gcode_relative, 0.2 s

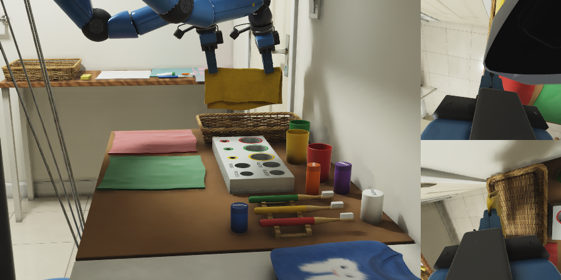R 754 -120 210, 32 10 -94, -50 -83 -25, 4. L 603 -25 210, 21 2 -98, -52 -84 -13, 6. Base. Camera -379 -1379 447, 56 78 -27, 81 -58 0

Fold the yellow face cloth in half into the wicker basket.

T1 G91 G1 X11.3 Y1.6 Z1.5 A0.4 B-0.6 C1.0 S2.7
T2 G91 G1 X9.3 Y-2.1 Z2.4 A-0.2 B0.0 C1.5 S7.6
